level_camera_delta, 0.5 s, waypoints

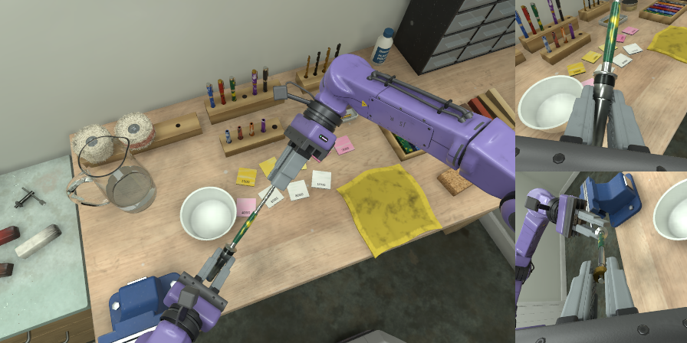R 29 559 262, -56 52 -65, -25 64 73, 15. L -80 659 136, 41 39 83, 82 24 -52, 19. Camera 818, -2 89 45, 100 2 0

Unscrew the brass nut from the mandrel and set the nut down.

R501500500551453559485 L500499500500500500481
